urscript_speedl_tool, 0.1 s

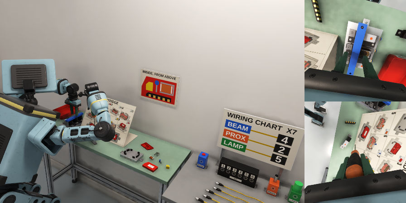R -350 729 1454, -5 94 33, 0 -33 94, 30. L -559 866 1686, 0 100 0, -87 0 50, 40. Base. Camera 979, 3 40 92, 100 -6 0

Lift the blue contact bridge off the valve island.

speedl(in_tool([0.000, 0.000, 0.000, 0.00, 0.00, 0.00]), a=5) # right
rq_move(255) # right
speedl(in_tool([-0.008, -0.003, 0.075, 0.00, 0.00, 0.00]), a=5) # left
rq_move(163) # left
set_base([0.000, 0.000, 0.00])
